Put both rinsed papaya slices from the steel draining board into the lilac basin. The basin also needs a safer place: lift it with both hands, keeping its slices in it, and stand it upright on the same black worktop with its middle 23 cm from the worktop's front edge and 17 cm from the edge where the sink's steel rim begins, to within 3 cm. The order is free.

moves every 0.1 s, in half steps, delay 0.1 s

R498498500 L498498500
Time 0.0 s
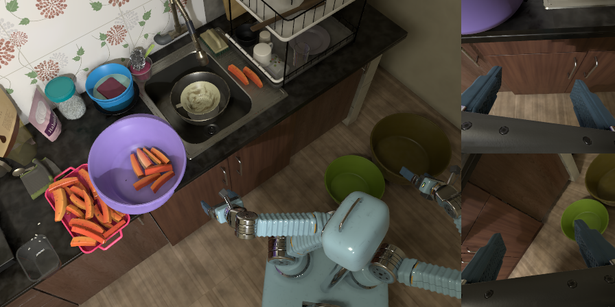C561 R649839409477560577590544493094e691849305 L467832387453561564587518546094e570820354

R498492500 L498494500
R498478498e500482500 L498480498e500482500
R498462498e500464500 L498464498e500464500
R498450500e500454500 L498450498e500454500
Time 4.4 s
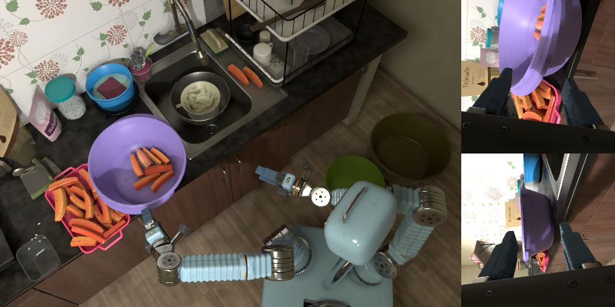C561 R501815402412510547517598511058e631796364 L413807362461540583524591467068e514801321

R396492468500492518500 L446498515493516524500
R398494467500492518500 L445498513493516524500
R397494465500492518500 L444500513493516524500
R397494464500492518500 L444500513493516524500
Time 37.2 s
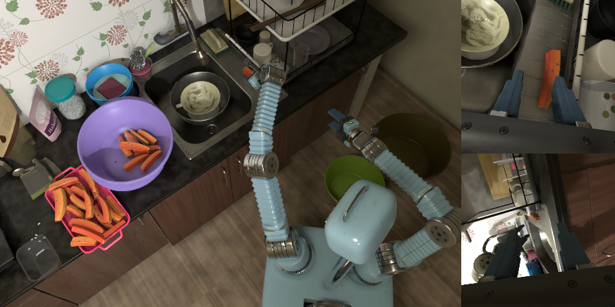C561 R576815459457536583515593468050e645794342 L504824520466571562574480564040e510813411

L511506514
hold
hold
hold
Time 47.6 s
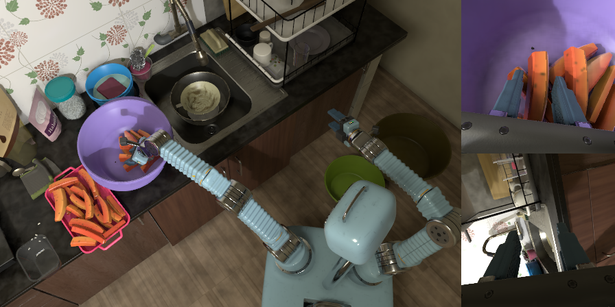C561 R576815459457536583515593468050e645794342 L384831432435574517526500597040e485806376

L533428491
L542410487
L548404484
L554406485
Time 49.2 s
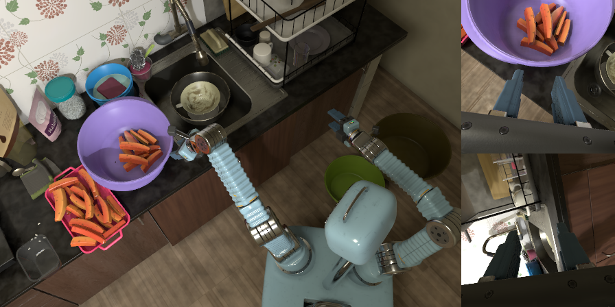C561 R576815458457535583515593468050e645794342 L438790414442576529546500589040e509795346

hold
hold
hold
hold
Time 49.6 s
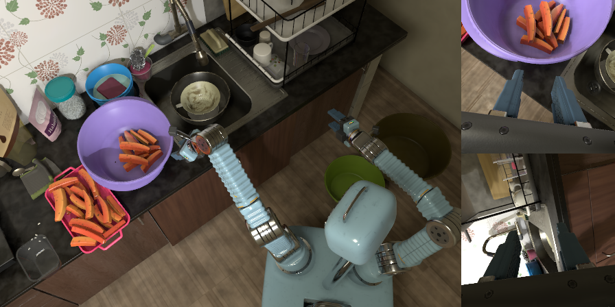C561 R576815458457535583515593468050e645794342 L439790414443577529546500589040e509795346

hold
hold
hold
hold
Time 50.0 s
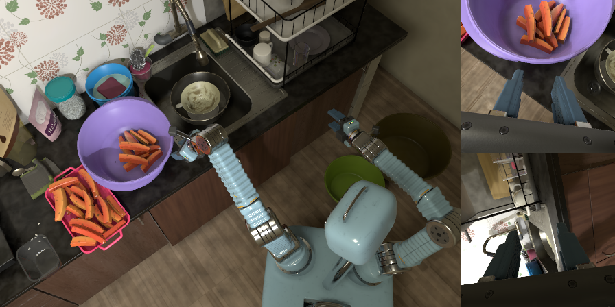C561 R576815458457535583515593468050e645794342 L439790414443577529546500589040e509795346

hold
hold
hold
hold
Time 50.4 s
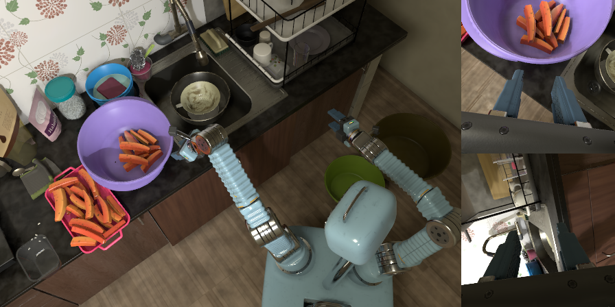C561 R576815458457535583515593468050e645794342 L439790414443577529546500589040e509795346

done
